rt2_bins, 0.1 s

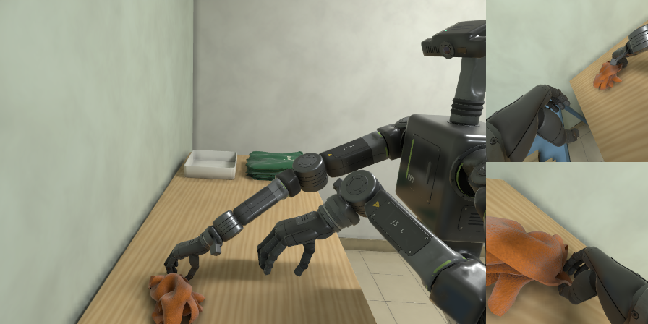R 690 -54 17, 17 0 -98, 98 0 17, 26, tips 15 29 123, 21 69 125, 4 70 125, -12 69 122, -28 71 109. L 415 232 262, 17 0 -99, -99 0 -17, 50, tips 15 -14 124, 21 -79 125, 4 -80 125, -13 -80 122, -28 -82 110. Base. Camera 485 888 678, 3 -96 -29, -100 -5 5

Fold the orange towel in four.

0 128 128 128 128 128 128 163 129 129 128 128 128 128 128 128 128 128 127 128 128 127 128 128 128 128 128 128 128 121 128 128 128 128 128 128 128 128 128 128 128 128 128 128 128 128 128 128
